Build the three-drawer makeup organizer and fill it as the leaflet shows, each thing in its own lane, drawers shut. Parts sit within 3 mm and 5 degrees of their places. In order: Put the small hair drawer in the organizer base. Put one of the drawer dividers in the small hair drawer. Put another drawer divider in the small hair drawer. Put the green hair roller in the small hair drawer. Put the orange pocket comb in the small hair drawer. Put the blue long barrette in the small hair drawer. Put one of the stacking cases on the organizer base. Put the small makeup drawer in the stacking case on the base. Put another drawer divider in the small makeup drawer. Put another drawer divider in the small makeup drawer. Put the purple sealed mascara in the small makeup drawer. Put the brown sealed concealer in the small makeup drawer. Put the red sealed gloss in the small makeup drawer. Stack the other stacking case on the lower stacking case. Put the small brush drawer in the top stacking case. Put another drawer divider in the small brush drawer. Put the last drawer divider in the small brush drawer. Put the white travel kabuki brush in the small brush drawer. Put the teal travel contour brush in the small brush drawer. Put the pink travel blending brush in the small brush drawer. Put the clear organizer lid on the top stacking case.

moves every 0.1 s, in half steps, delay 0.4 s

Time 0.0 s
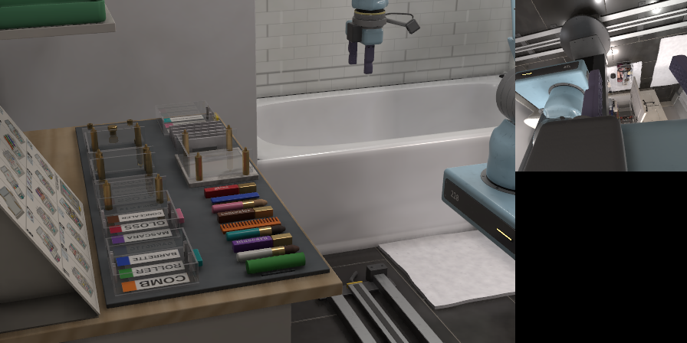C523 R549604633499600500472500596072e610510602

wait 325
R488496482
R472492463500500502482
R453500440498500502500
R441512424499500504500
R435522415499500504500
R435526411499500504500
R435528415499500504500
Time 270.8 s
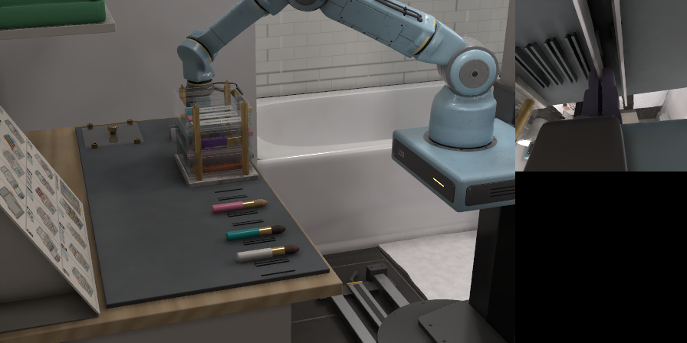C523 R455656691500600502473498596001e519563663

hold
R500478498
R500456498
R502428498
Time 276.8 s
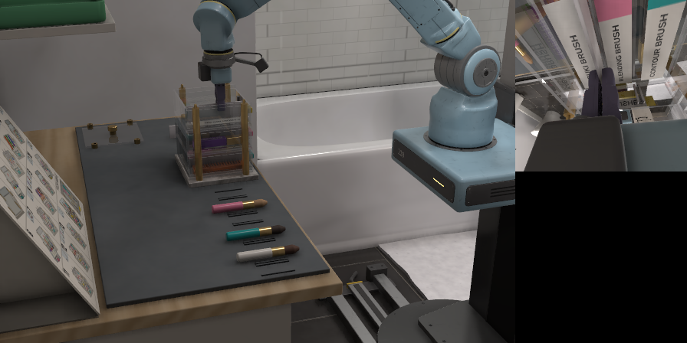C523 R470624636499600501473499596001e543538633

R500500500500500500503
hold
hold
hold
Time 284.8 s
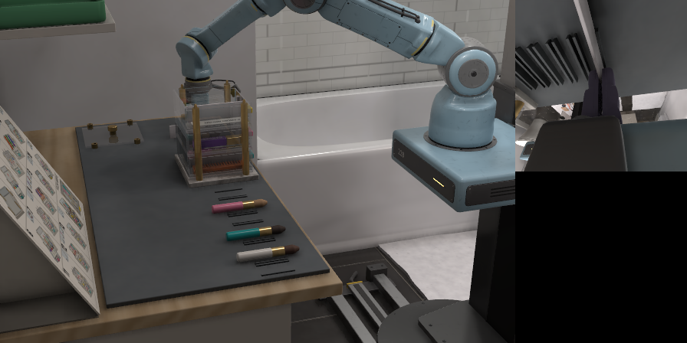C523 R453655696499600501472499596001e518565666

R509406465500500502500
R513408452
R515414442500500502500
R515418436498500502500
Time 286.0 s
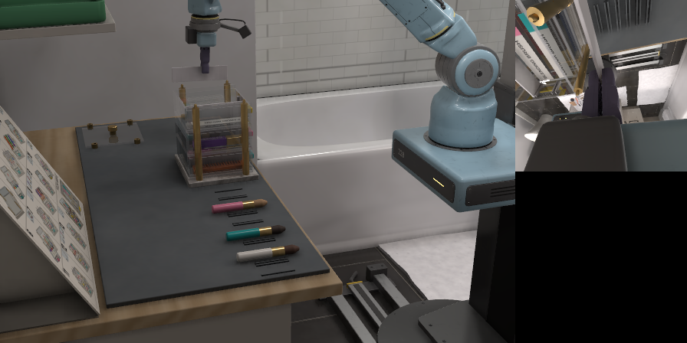C523 R461611669495600500473499596001e539537650

R508540470
R503538485
R500522498
hold
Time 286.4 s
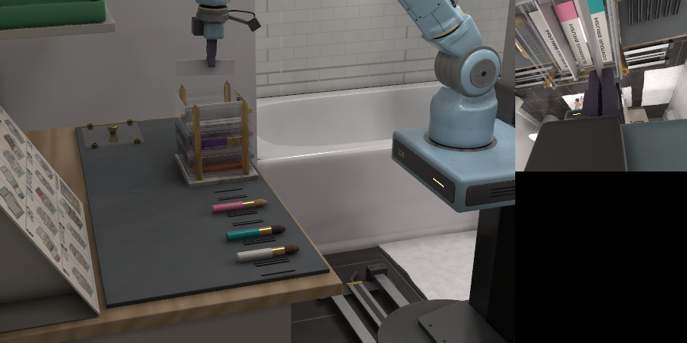C523 R466604650492600499473499596001e547532642

R500500500500500502500
R500500500
hold
hold
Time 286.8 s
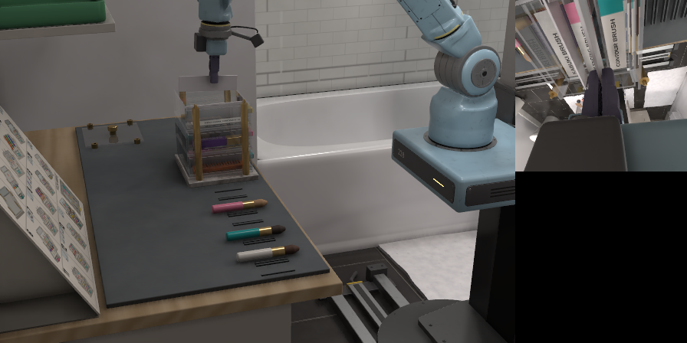C523 R466611646492600498473499596001e546533639

hold
hold
hold
hold
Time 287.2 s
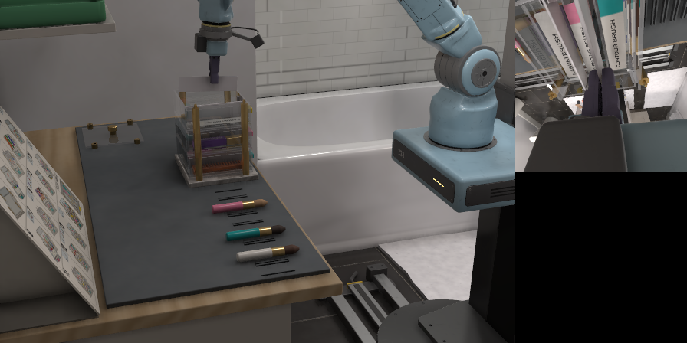C523 R467612646491600498473499596001e546533639

hold
hold
hold
hold
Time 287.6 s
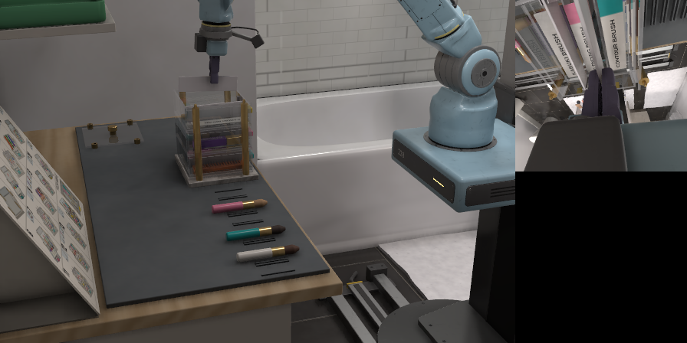C523 R467611646491600498473499596001e546533639

hold
hold
hold
hold
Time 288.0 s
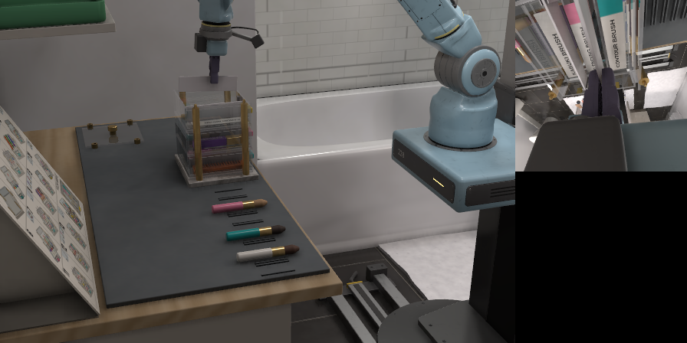C523 R467611646491600498473499596001e546533639

hold
hold
hold
hold
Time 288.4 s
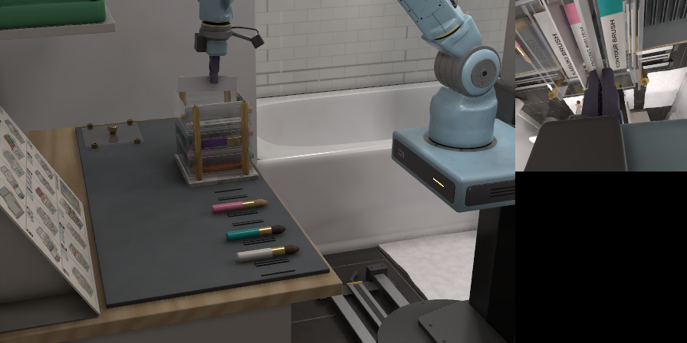C523 R467611646491600498473499596001e546533639

hold
hold
hold
hold
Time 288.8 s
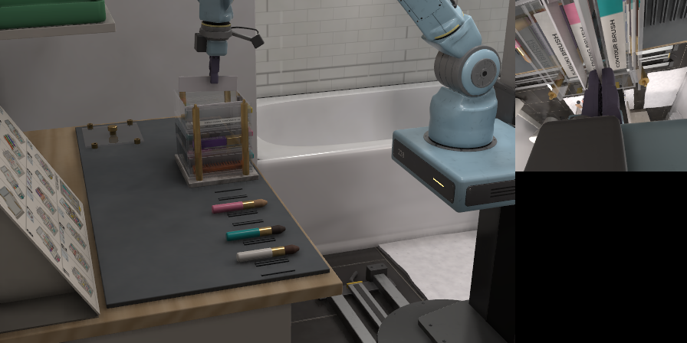C523 R467611646491600499473499596001e546533639

hold
hold
R502508500
R504516499
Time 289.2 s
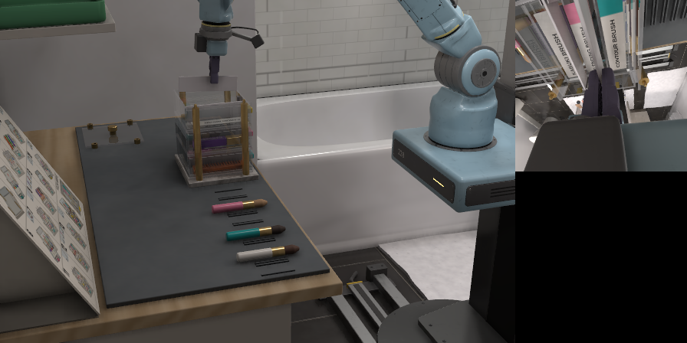C523 R467611646491600499473499596001e546533639

R508520500500500498500
R509518502
R505516503501500496500
R502516502503500493500
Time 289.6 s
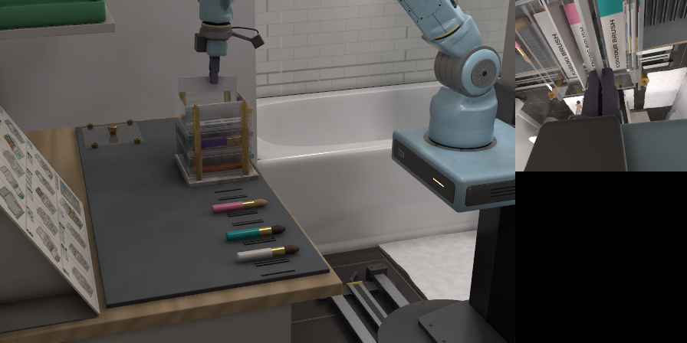C523 R467612646491600499473499596001e546533639

R500516500502500491500
R498516498502500491500
R496522499
R496526499
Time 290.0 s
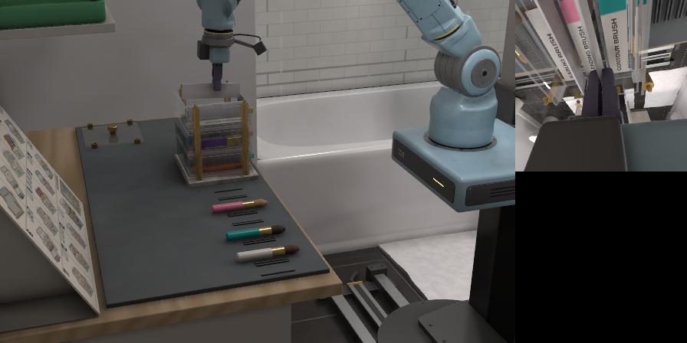C523 R468616647493600499473499596001e545534639

R496524501
R498516500
hold
hold
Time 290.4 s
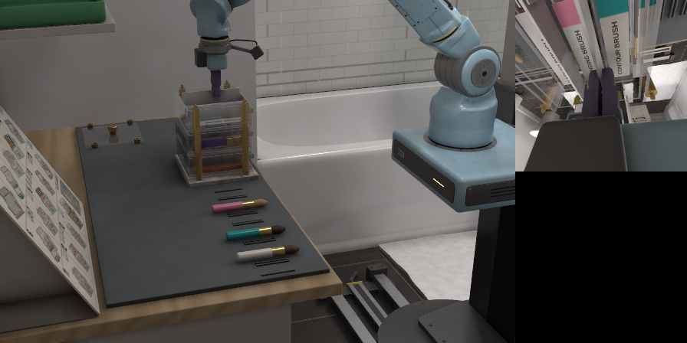C523 R468620646498600500473499596001e542537638

hold
hold
R500500500500500500510
R500500500500500500503
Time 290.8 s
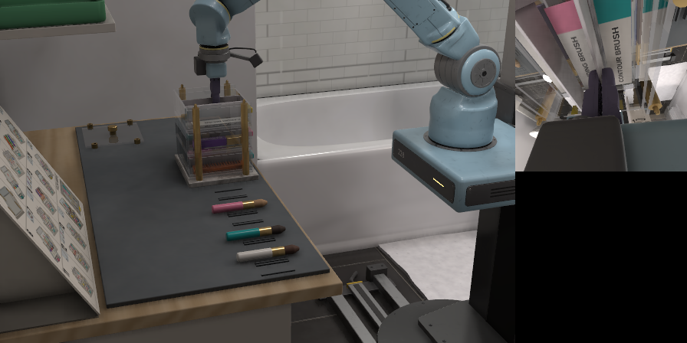C523 R467624646498600500473499596001e541538638

hold
hold
hold
hold
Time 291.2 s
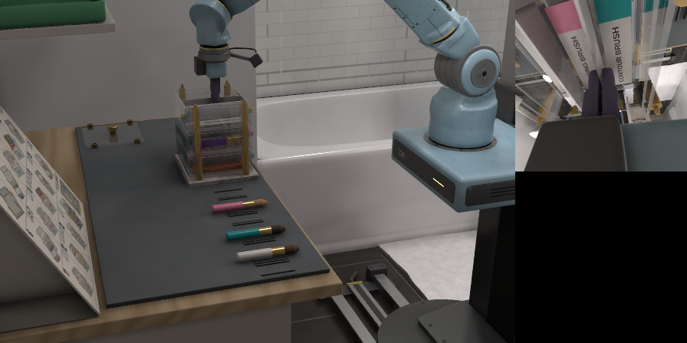C523 R467624646498600500473499596002e541538638

hold
hold
hold
hold
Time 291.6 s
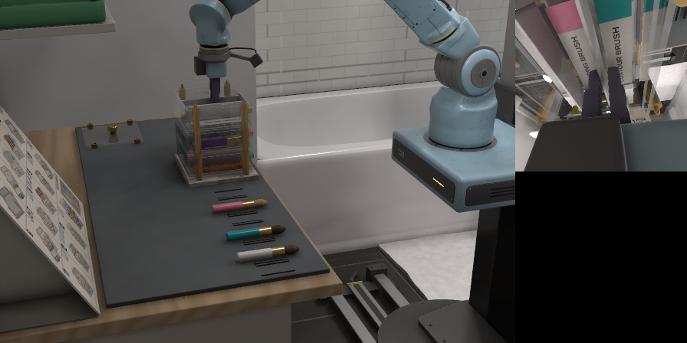C523 R467624646498600500473499596008e541538638

hold
hold
hold
hold
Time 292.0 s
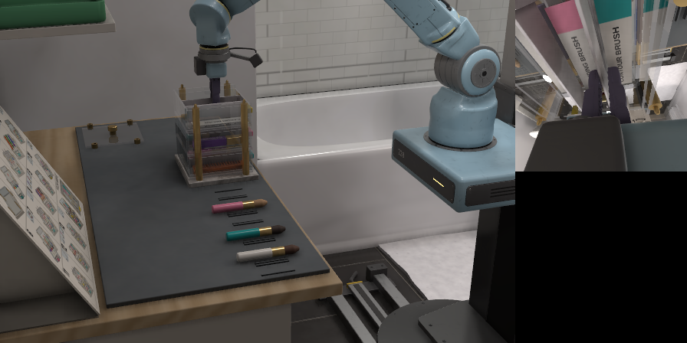C523 R467624646498600500473499596008e541538638

hold
hold
R500480498
R501458494
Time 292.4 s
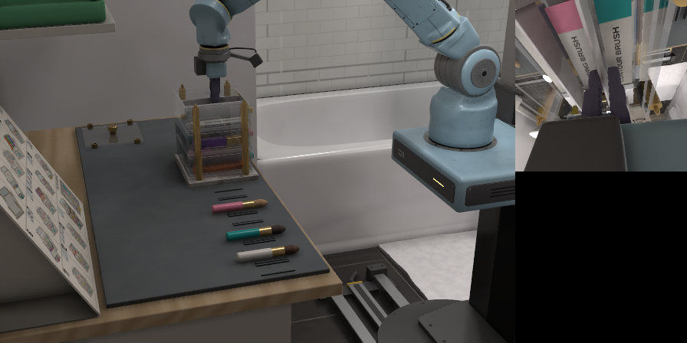C523 R467624646498600500473499596008e541538638

R504444481
R505448464500500500515
R509464435
R512484410e519500455
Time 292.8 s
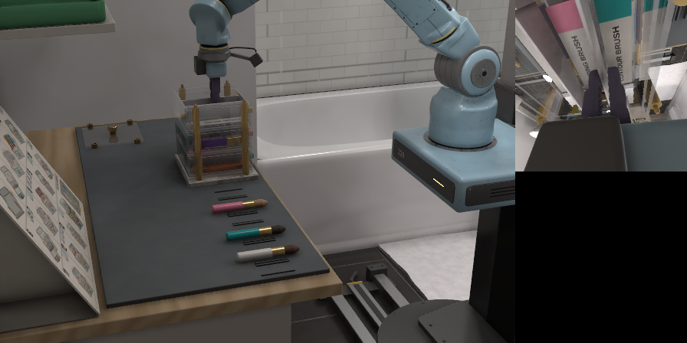C523 R467622646498600500473499596008e541538638

R516502399
R515514397
R516520399
R515524395
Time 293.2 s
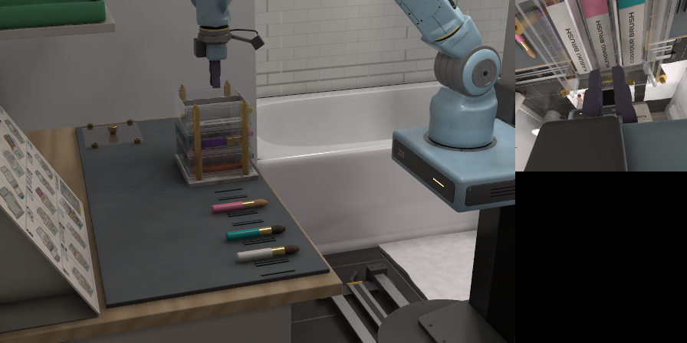C523 R468612638498600500473499596017e546535635

R516528399
R516530399500500498500
R514532401
R513534403500500500500
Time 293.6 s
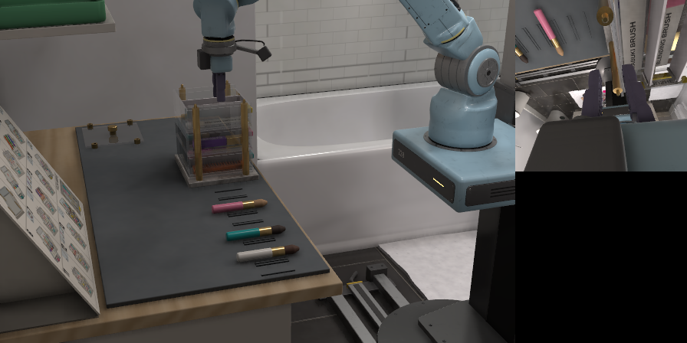C523 R472614616498600500473499596023e549537625

R514536401
R515538403e502544442
R515540403
R515540405
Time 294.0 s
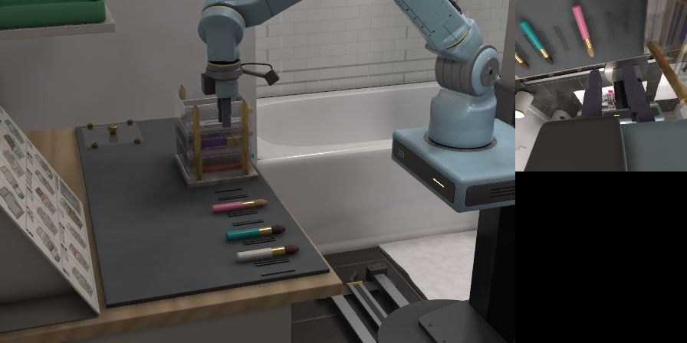C523 R475620594499600500473499596023e549543614

R513542407500500500500
R515542405
R515546405
R513548407
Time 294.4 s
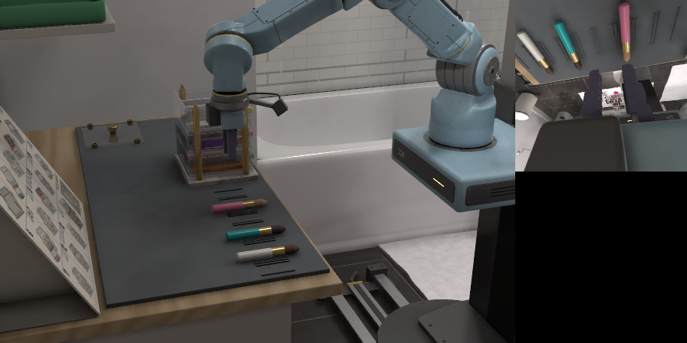C523 R478628572499600500473499596023e549552602

R511550414
R510550422
R509542443
R503534467
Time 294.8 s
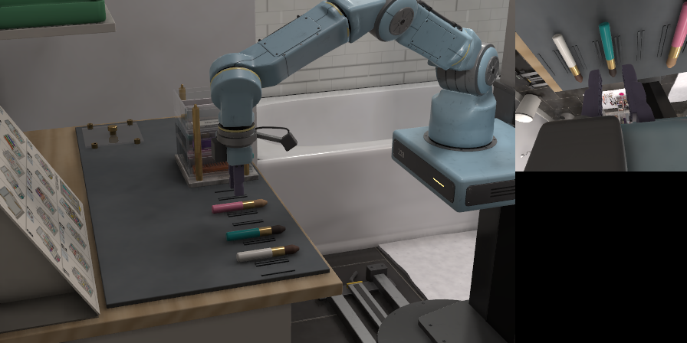C523 R481637551498600501473499596023e549566592

R500516488
hold
R500500500500500498500
hold
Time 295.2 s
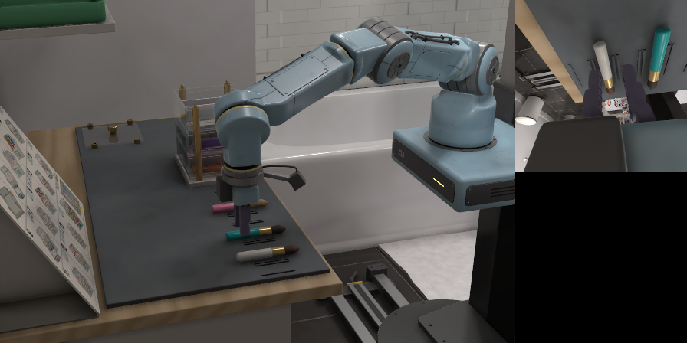C523 R484648534498600501472499596023e546583585

hold
hold
hold
hold
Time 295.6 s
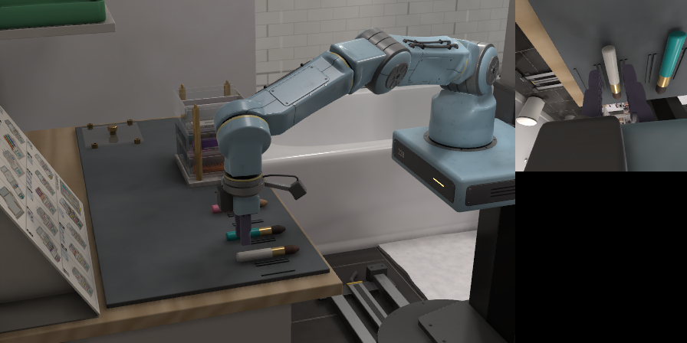C523 R484650533499600500472499596023e546587585

hold
hold
hold
hold
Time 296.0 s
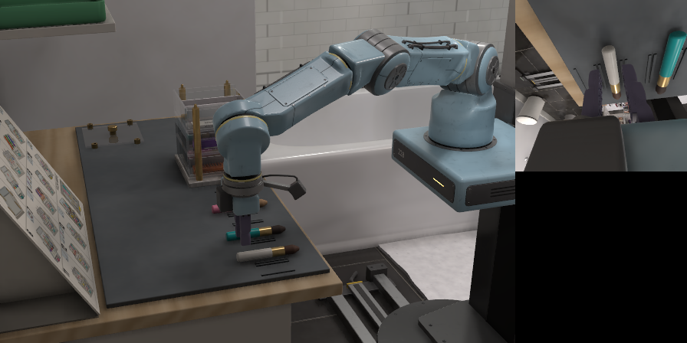C523 R484650533499600501472499596023e545587585

hold
hold
hold
hold
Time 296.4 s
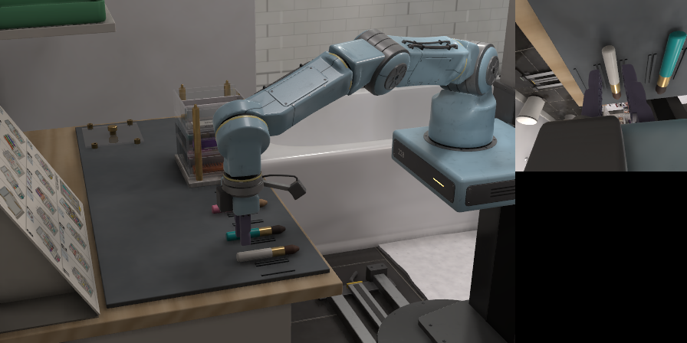C523 R484650533499600501472499596023e545587585

R500512500
R500526498
R500536498
R498536500
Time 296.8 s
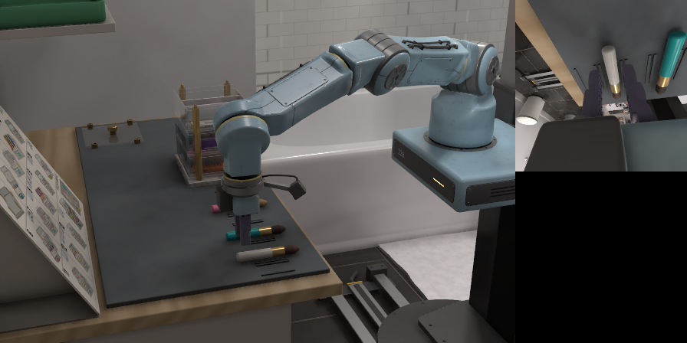C523 R484650533499600501472499596023e545587585

R499528504
R499516504
R500508502
hold
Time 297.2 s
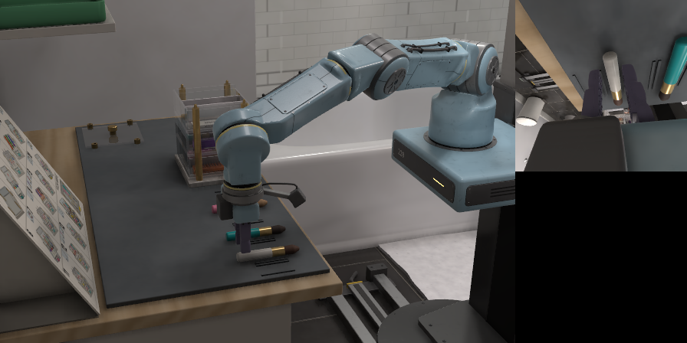C523 R484654532499600501472499596023e545589584

hold
R500500500500500500489
R500500500
hold
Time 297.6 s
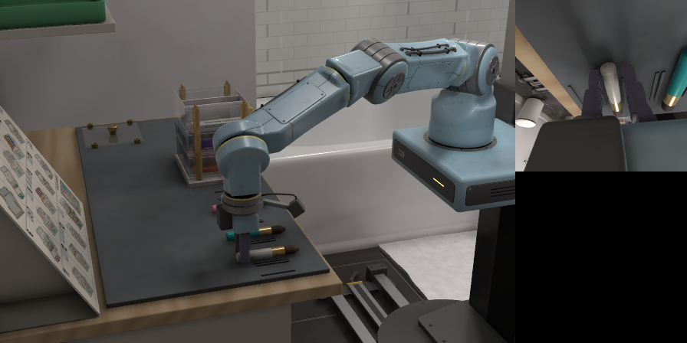C523 R483659533499600500472499596023e545591584

hold
hold
R500500500500500500495
hold
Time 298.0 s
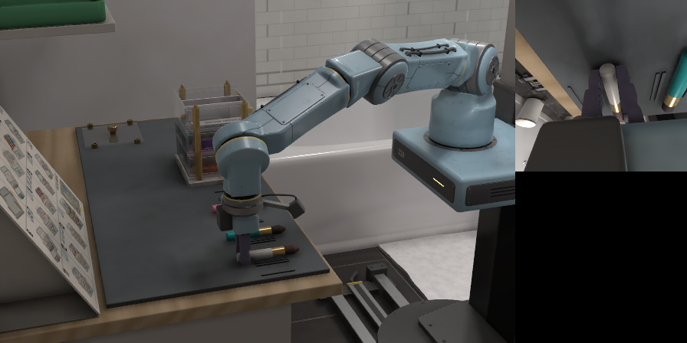C523 R483659533499600501472499596016e545591584

hold
hold
hold
hold
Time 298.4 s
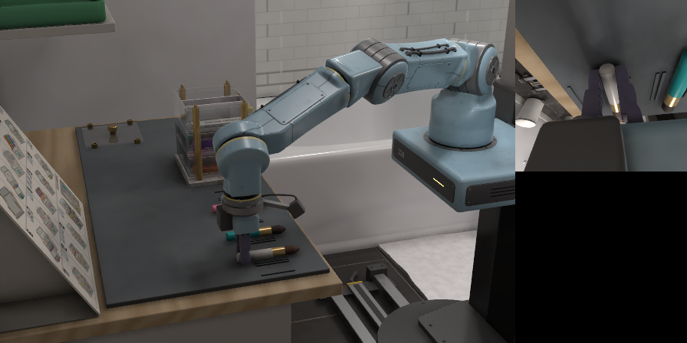C523 R483659533499600501472499596015e545591584

hold
hold
hold
hold
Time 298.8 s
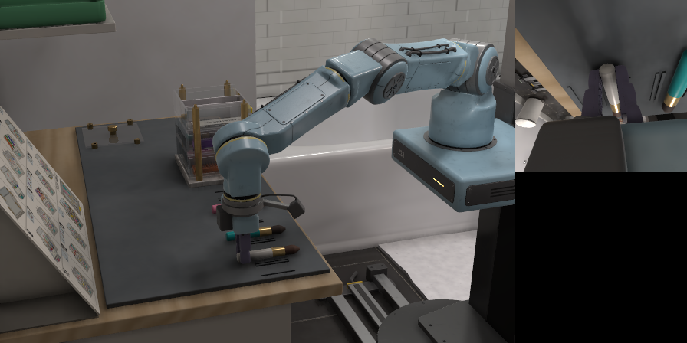C523 R483659533499600500472499596015e545591584

hold
hold
hold
hold
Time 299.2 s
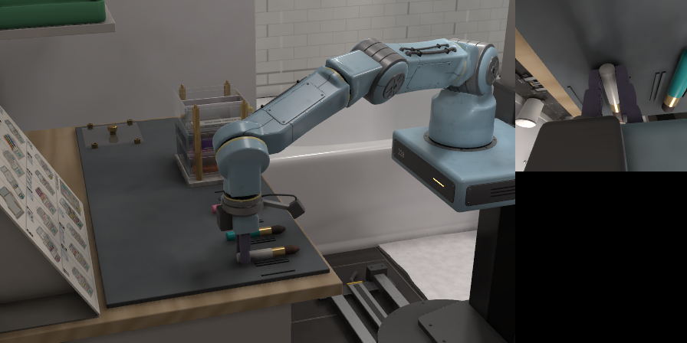C523 R483659533499600500472499596015e545591584

R500478502
R499454506498500502500
R494430522499500504500
R490418541499500506500
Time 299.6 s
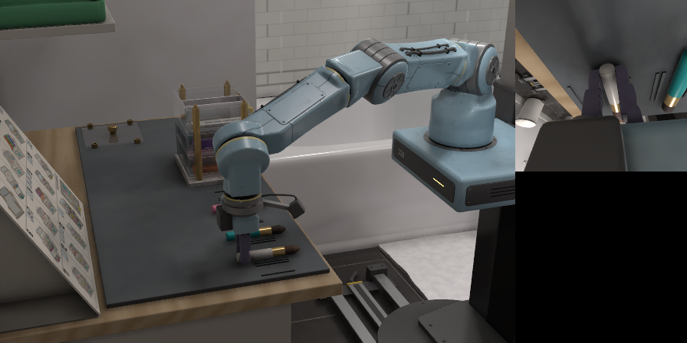C523 R483659533499600501472499596015e545591584

R484416559498500509500
R482422571498498509500
R479432578498498511500e521416534
R480434582498500511500
